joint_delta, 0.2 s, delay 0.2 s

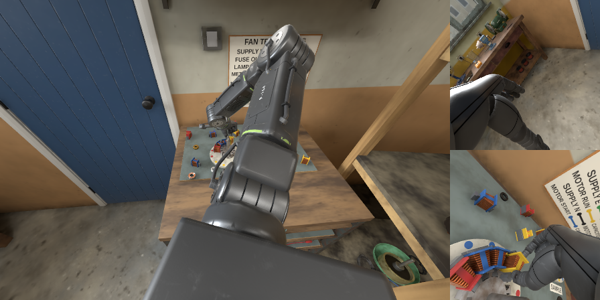R joints 17 120 -65 108 63 -57 104, 203 -662 932, -27 0 -96, 2 -100 0, 14, tips 13 21 104, 13 58 105, 6 37 53, -8 35 47, -18 34 43. L joints -30 128 25 121 78 -44 66, 504 262 1066, 0 0 -100, -100 0 0, 81, tips 13 10 103, 18 -89 104, 3 -90 105, -11 -90 102, -24 -88 86. Torso joints 731. Base. Head -75 43. Camera 74 -81 1406, 19 -71 -68, -97 -26 0

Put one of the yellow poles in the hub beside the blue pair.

R496483494493485502514486t500508499i501492498m500500500r500500501l500500500 B500500500 E500500
